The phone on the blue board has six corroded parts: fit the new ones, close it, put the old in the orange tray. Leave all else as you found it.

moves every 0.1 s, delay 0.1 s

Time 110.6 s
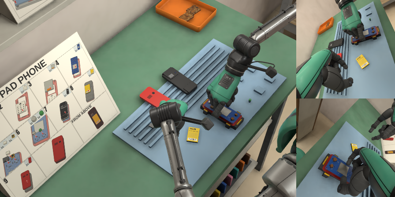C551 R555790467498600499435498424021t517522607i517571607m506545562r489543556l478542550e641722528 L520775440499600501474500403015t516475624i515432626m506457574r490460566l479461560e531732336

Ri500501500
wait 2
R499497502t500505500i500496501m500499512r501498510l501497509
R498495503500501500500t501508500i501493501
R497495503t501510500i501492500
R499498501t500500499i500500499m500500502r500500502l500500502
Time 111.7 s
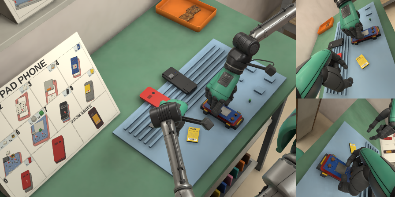C551 R555789468498600499434498425009t517529607i518562608m506544574r490540566l478539559e641722529 L520775440499600501474500403015t516475624i515432626m506457574r490460566l479461560e531732336

Rt500504500
Ri500499500
Rt500501500
Rt500499499i500499499m500500499r500500499
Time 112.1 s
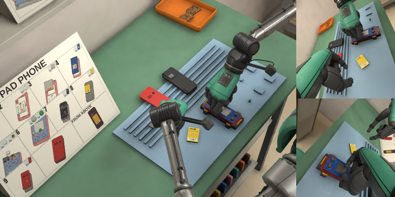C551 R555789468498600499434498425004t517533607i518560608m506544574r490540566l478539559e641722529 L520775440499600501474500403015t516475624i515432626m506457574r490460566l479461560e531732336

R500503500t500501500i500500499m499500500r499500500
R500506500t500501499i500499499m500500499
R500508500i500499500m500500499r500500499l500500499
R500508500m500500498r500500498e498500500
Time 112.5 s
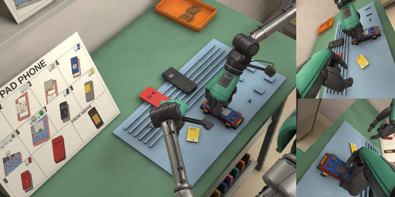C551 R554790468498600499434498425003t517533606i518559606m506544573r490540566l478539559e641722528 L520775440499600501474500403015t516475624i515432626m506457574r490460566l479461560e531732336

R501508500l501500498
hold
hold
hold
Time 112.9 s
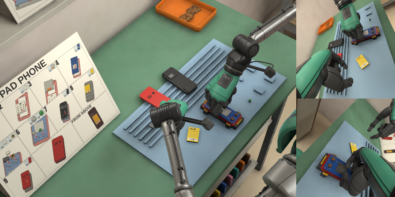C551 R554791468497600499434497425002t517534605i519558606m506544572r490540564l479539557e640722528 L520775440499600501474500403015t516475624i515432626m506457574r490460566l479461560e531733336

hold
R501501500t500499501 L503500505499501497500t499495500i500505500
R501495500t500497501i499504502m500500501r500500501l500500501 L508500511498503494500
R501486500t500495502i499506502m500500502r500500502l500500502 L514500519497506491500t500495500
R501479500500499501500t500499501i499503501 L519499526496508488500t501497499i501505499r500500499l500500499
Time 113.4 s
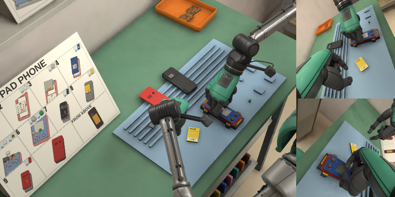C551 R554788468498600499434498425007t517531606i518561608m506543573r490540565l479539558e641721529 L523776443506600498471500404008t515470624i515437626m506457574r490460566l479461560e530737342

R503481496500491500500i500501500 L525499533494509485500t500499500i500501500r499500500l501500500
R506487491500482500500m500500501 L529500537493510483500r499500500l501500500
R507492488500475500500 L531500540492511482500r500500501
R509496487500473500500 L531501540491512482500
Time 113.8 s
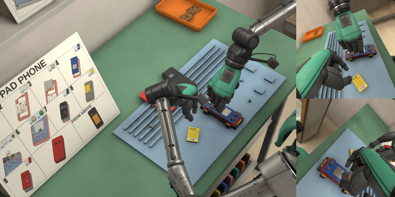C551 R556783465497600500451498413006t517532607i518562608m506543574r490540566l479539559e639720529 L534776457527595487458500409007t515469624i515438626m506457574r490460566l479461560e528746363

R509498486500472499500 L531502540491512483500
R510500487500472499500e482503493 L531504537491511485500
R508501488500475500500e483502493 L529510526493508488500
R507503490500479500500e486502494 L525516513495505492500
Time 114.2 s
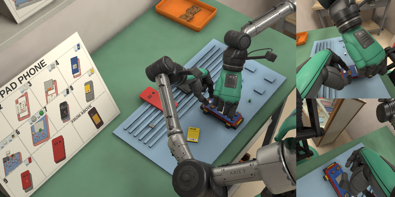C551 R560782460497600499486499401006t517532607i518562608m506543574r490540566l479539559e633721526 L547777471544585470444500417007t515469624i515438626m506457574r490460567l479461560e530749387

R505507493500487500500 L518518502497502496500r500500499
R502509496500493500500 L511514497
R501507499 L504507497
L501503498
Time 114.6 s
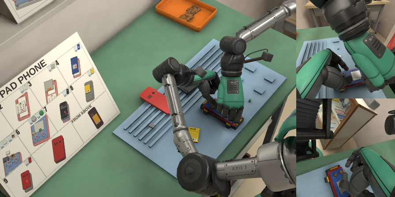C551 R561785458497600499499499400006t517532607i518562608m506543574r490540566l479539559e630723524 L552783471546582467443500418007t515469624i515438626m506457574r490460566l479461560e532752388

hold
hold
hold
R500505499 L501503499
R500510499500500499500 L501507499
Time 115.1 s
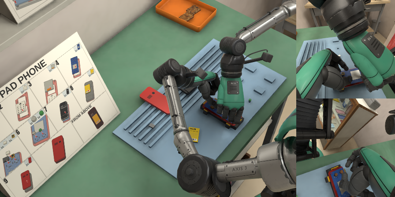C551 R561786458497600499499499400006t517532607i518562608m506543574r490540566l479539559e630724524 L552783471546582468443500418007t515469624i515438626m506457574r490460566l479461560e532752387

R500512499 L502510498
R500510500 L501510499501500500500
R500506500 L501510499
L501508500
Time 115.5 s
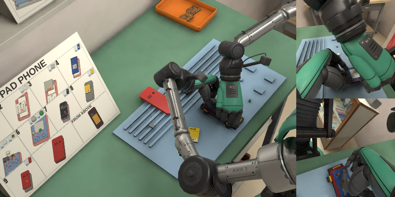C551 R561790458498600499499499400006t517532607i518562608m506543574r490540566l479539559e630726524 L553787470546583468443500418007t515469624i515438626m506457574r490460566l479461560e533753387

L501506499
Rt500502500i500497500 L501506499
Rt500504500i500495500 Lt498499500
R500500500 Li499499499
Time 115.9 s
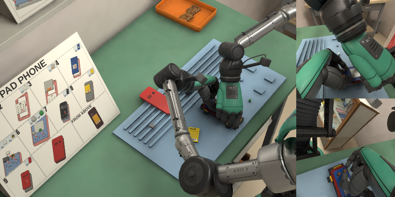C551 R561790458498600499499499400005t517532607i518561608m506543574r490540566l479539559e630726524 L552787471546583468443501418007t516469624i516438626m506457574r490460566l479461560e533753387

Rt500503500i500495500
Rt500502500i500495500 Lt497499500
Rt500497500i500495500
Rt500498500i500499500 Lt498497499i500501500
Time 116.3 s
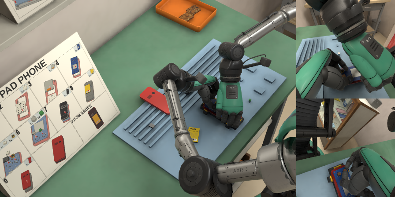C551 R561790458498600499499499400000t517535607i518556608m506543574r490540566l479539559e630726524 L552787471546583468443500418007t517469624i515438625m506456574r490460566l479461560e533753387

Rt501501498i501498498m500500499r500500499 Lt498494498i500504499m500500497r500500497l500500498
Ri501497498m500500497r500500497l500500498 L502506499l500500497
Rt500503498l501500497 Lm500500497r500500497
Rt500503499m500500497r500500497 Li500502500m500500497r500500497l500500497
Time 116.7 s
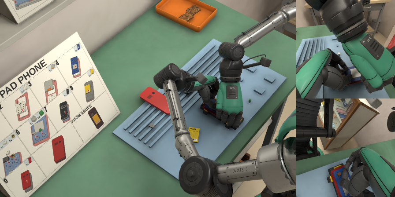C551 R561790458498600499499499400000t518535606i519555608m506543572r490540563l479539557e630726524 L553787471547583469443501418002t517465623i516440624m507456572r490460563l479461557e533753387

R500498501m500500497r500500497l501501498 Lt498498500m500500497
R500496501m500500497l500501498
R500492501i500496498m500500497r500501498 Lm500500497r500499498l500499499
R500491500m500500497r500501498l500501498
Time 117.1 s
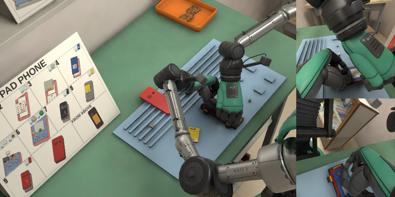C551 R561789458498600499499499400000t518535606i519555608m506544568r490540561l479540555e630725524 L553787471547583469443501418001t517464623i516440624m507456568r490460561l478461555e533753387

R500493500m500501498 Li500502500l500499499
Lt498500500i500501500r500499500
Lt498501500i500500501m500500501l501500501
Lt498502500i500499500m500500502r500500502
Lm500500503l501500502
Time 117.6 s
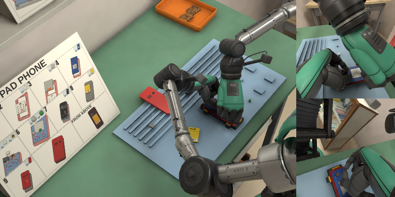C551 R561787458498600499499499400000t518535606i519555608m506544566r490541559l479541554e630724524 L553787471547583469443501418001t517465623i516441625m507456568r490459560l479460555e533753387

L501502497t498503501r500500502
L500496498t498505501i499496501m500500502r500500502l500500502
R500495500 L497487500499500501500t498508501i499494501m500501504r500501503
R500488500 L490477504500500501500t499507501i499494501r500501503l500500502
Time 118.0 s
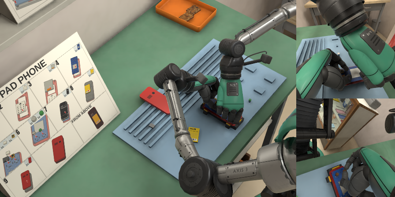C551 R561787458498600499499499400000t518535606i519555608m506544566r490541559l479541554e630724524 L552785471546583468443500418007t515469624i515437625m507456571r490459563l479460557e533753387

R499482506500504500500 L481475497503497505500m499500502
R498479516500510500500e513487508 L472480483507493510500i500498500m499499502r500500502l500500502e486489468
R496482529500518500500e522486511 L466487467509490515500t500501500l500501501
R494488539499525500500e531489512 L465492459510488517500m500500501
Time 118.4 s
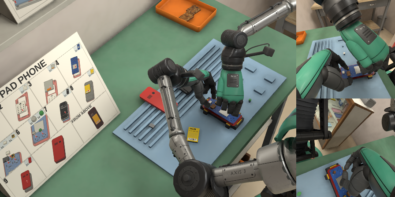C551 R560779464498600499487499401000t518535606i519555608m506544566r490541559l479541554e635720527 L542778465538590478450500414013t515473624i515433625m506456574r490460566l479460559e528748376

R494495546499529500500 L465495456510488519500l500501501
R494498549499530500500 L466497457509488519500
R494500550499530500500 L468497460508488518500
R494501550499531501500 L472498464506489516500
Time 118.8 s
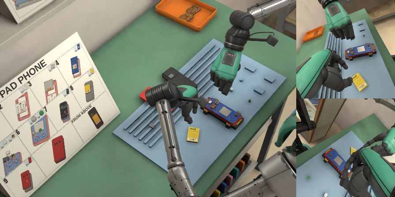C551 R558778483498600498448497414000t518535606i519555608m506544566r490541559l479541554e648718531 L528776449515599495465500406013t515473624i515433625m506456575r490460566l479461560e529741350

R494501550500531501500 L478498471504492514500
R494500550500531501500e522492503 L485499480503495510500
R493500550499530501500e518491502 L490499489502497506500
R493500550500530501500 L495500495
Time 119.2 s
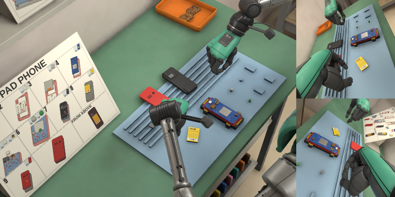C551 R555778504495600497418495444000t518535606i519555608m506544566r490541559l479541554e657715532 L520776440500600501473501404013t515473624i515433625m506456575r490460566l479461560e531733337

R493500550500531501500
R494501550500531501500
R494500550500531501500
R494500550501531501500
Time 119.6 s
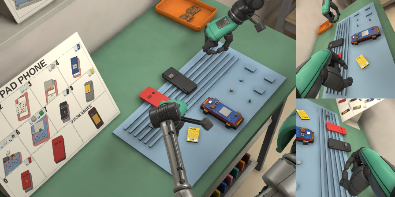C551 R552778524494600498402493483000t518535606i519555608m506544566r490541559l479541554e661714532 L520776440499600501474500404013t515473624i515433625m506456575r490460566l479461560e531733336

R493500550501531501500
R493500550501530502500
R493500550502530502500
R493500550502531501500e488499500
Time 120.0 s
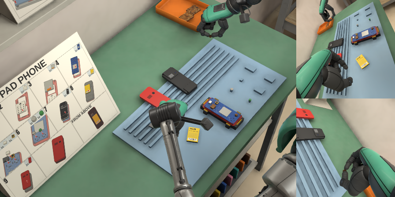C551 R550778544491600501403491524000t518535606i519555608m506544566r490541559l479541554e660714532 L520776440499600501474500404013t515473624i515433625m506456575r490460566l479461560e531733336

R493500550502531501500e483499500
R492499550502531501500
R493500549502531501500
R492500549502531501500
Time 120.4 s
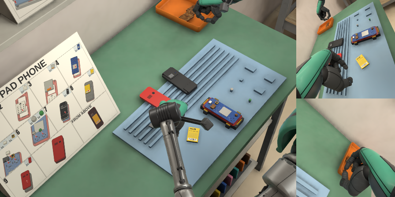C551 R547778564491600505422490562000t518535606i519555608m506544566r490541559l479541554e653714532 L520776440499600500474500404013t515473624i515433625m506456575r490460566l479461560e531733336

R493502548503530501500
R493505545503528501500
R494512538502524501500
R495521529502519500500
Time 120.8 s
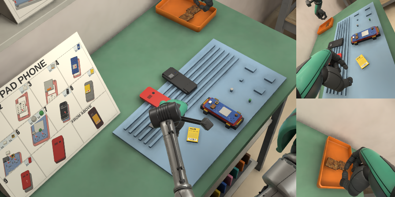C551 R544780582492599509451488586000t518535606i519555608m506544566r490541559l479541554e640717529 L520776440499600500474500404013t515473624i515433625m506456575r490460566l479461560e531733336

R497528518502512500500
R498531508e481513491
R499529502e488511493
R499523499
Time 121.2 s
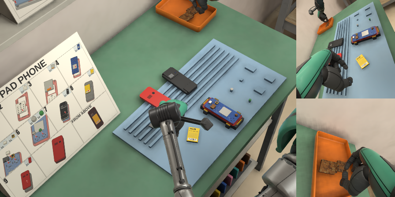C551 R543792587493599511460488591000t518535606i519555608m506544566r490541559l479541554e631723525 L520776440499600500474500404013t515473624i515433625m506456575r490460566l479461560e531733336

R500515499t500501499i500498499
Rt500499500i500499500
Ri500501500
Rt500498500i500502500
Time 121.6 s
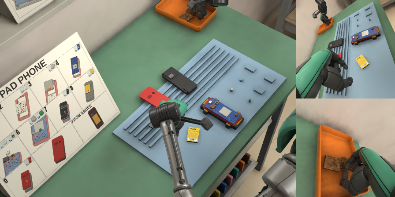C551 R543796587493599511460487591000t518534606i519555608m506544566r490541559l479541554e630724524 L520776440499600501474500404013t515473624i515433625m506456575r490460566l479461560e531733336

R500500500500501500500t500497500i499506500m500500501r500500501l500500501
Rt500498500i499506500m500499503r500500502l500498503
Rt500500501m500499504l500499504
Rt500501500m500499504r500500502l500499504
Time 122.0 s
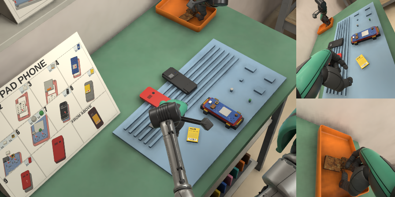C551 R543796587493599511461487591006t517532606i518561608m506543569r490541561l478539556e630725524 L520776440499600500474500404013t515473624i515433625m506456575r490460566l479461560e531733336

Rt500501500m500499504r500500502l501499502
Rm500500502r500500502l501500502
Rm500500502r500500502
Rm500501502r500500502l500500501
Rr500500502
R500498500
R501493500r500499501
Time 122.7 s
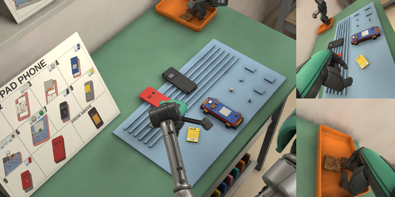C551 R543796587493599511461487591005t517533606i518562608m506543574r490541565l479539559e630725524 L520776440499600501474500404013t515473624i515433625m506456575r490460566l479461560e531733336

R501488500r500499501
R501483500
R500479499
R500471496500498500500
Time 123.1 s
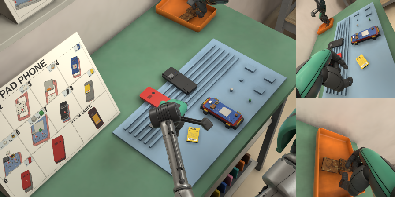C551 R543791587493599511461487591005t517533606i518562608m506543574r490540566l479539559e632722526 L520776440499600501474500404013t515473624i515433625m506456575r490460566l479461560e531733336

R502465491500496500500t500499500i500501500
R507470474499490499500e530482512
R511480457498484499500e540484512
R513491446497480498500
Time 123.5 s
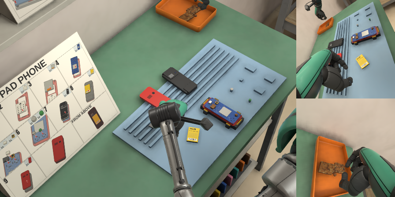C551 R545779580493599511452487587006t517532606i518562608m506544574r490540566l479539559e643715530 L520776440500600500474500404013t515473624i515433625m506456575r490460566l479461560e531733336

R514497443497479498500
R513499443497478498500
R513501443498478498500
R513501442498478498500e525495501
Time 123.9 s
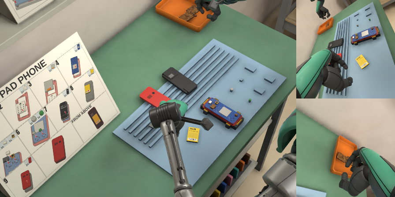C551 R550777558492599507429490570007t517532606i518563608m506544574r490540566l479539559e657714532 L520776440500600501474500404013t515473624i515433625m506456575r490460566l479461560e531733336

R513501442497478498500
R513500443497477498500
R513501443498477498500
R513501442498478498500
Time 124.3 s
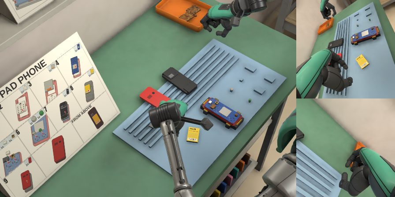C551 R555777536493600503411492546007t517532606i518563608m506544574r490540566l479539559e665713532 L520776440500600501474500404013t515473624i515433625m506456575r490460566l479461560e531733336

R513501442498478498500
R513501443498478498500e506496500
R513502443499478497500
R512504443499478497500
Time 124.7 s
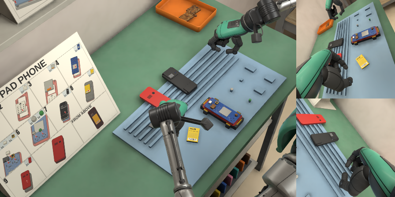C551 R561777513495600501402495518007t517532606i518563608m506544574r490540566l479539559e668712532 L520776440499600501474500404013t515473624i515433625m506456575r490460566l479461560e531733336

R511509446499479498500
R509519460499485499500
R506526476500491499500
R503526489500496499500
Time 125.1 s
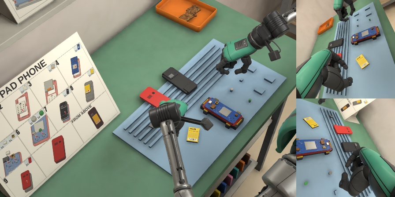C551 R565782494497600500400497494007t517532606i518563608m506544574r490540566l479539559e665715532 L520776440499600501474500404013t515473624i515433625m506456575r490460566l479461560e531733336

R501520497
R500511500
hold
hold
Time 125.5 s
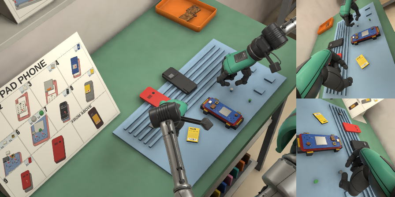C551 R566789493498600500400498491007t517532606i518563608m506544574r490540566l479539559e664717532 L520776440499600500474500404013t515473624i515433625m506456575r490460566l479461560e531733336

hold
R500505500
R500510499
R500513499
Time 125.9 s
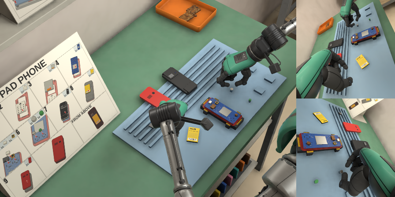C551 R565791492498600500400498491007t517532606i518563608m506544574r490540566l479539559e664718531 L520776440499600501474500404013t515473624i515433625m506456575r490460566l479461560e531733336

R500511500
R500506500
hold
hold
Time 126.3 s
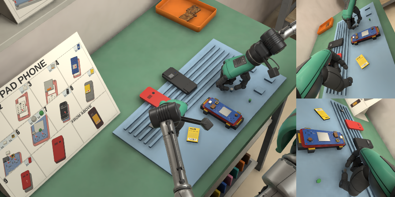C551 R565794492498600500400498491007t517532606i518563608m506544574r490540566l479539559e663720531 L520776440499600501474500404013t515473624i515433625m506456575r490460566l479461560e531733336

R500500500t500503500i500497500
Rt500505500i501495500
Ri501495500
Ri501494499
Ri500494500
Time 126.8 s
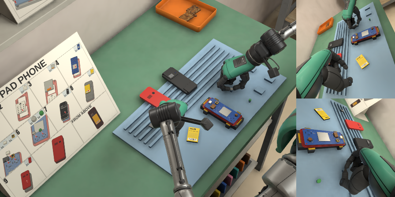C551 R565794492498600500400498491000t517536606i519557608m506544574r490540566l479539559e663720531 L520776440499600501474500404013t515473624i515433625m506456575r490460566l479461560e531733336

Rt500497500i500499500
Rt500500498i500498498m500500499r500500499l500500499
Rm500500497r500500497l501500497
Rt501503498i501496498
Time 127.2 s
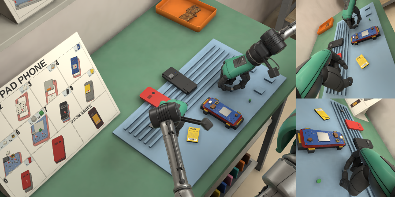C551 R565794492498600500400498491000t517535605i519555607m506544573r490540565l479539558e663720531 L520776440499600501474500404013t515473624i515433625m506456575r490460566l479461560e531733336

Rt501503499m500500497r500500497
R500499500m500500497r500500497l500500498
R500497500m500500497
R500494500t500503499m500500497r500501498l500501498e500494501
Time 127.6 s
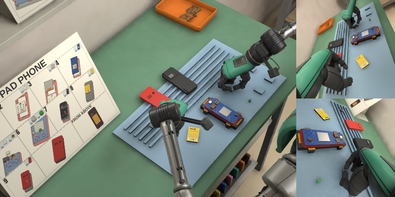C551 R565794492498600500400498491000t518535606i519555608m507544569r490540561l479539555e663720531 L520776440499600501474500404013t515473624i515433625m506456575r490460566l479461560e531733336

R500492500
R500492500
R500496499499499500500m500500499r499501499l500501499
R500498500
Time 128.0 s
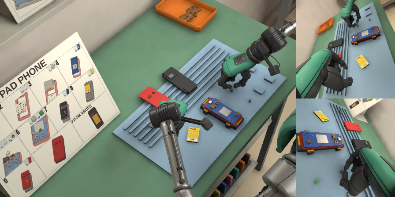C551 R565791492498600500400498491000t518535606i519555608m507544567r490541560l479540554e663718531 L520776440499600501474500404013t515473624i515433625m506456575r490460566l479461560e531733336

R500500500500500500500
hold
hold
hold
